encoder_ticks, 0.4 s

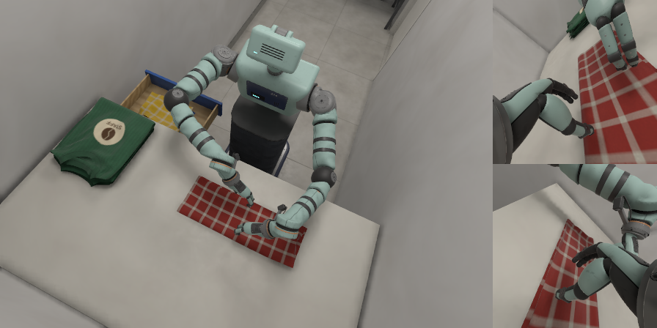R joints 111 34 -85 80 117 -49 5, 572 100 884, 2 5 -100, 29 96 6, 57, tips 13 4 104, 18 74 105, 4 74 105. L joints 79 41 -26 60 113 -98 -14, 685 174 884, 2 -6 -100, -38 92 -6, 56, tips 13 -5 105, 18 -73 106, 4 -73 105. Torso joints 133. Base. Camera 937 171 1898, -44 -11 -89, -42 90 10
3307,2440,1084,2962,3380,1491,2109,57,13,4,104,18,74,105,4,74,105,2950,2517,1757,2730,3339,932,1890,56,13,-5,105,18,-73,106,4,-73,105,133,0,0,2048

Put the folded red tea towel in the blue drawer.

3266,2307,1149,2772,3493,1358,1906,58,13,4,104,18,74,105,4,74,105,3061,2397,1737,2466,3340,876,1696,56,13,-5,105,17,-73,106,4,-73,105,133,0,0,2048
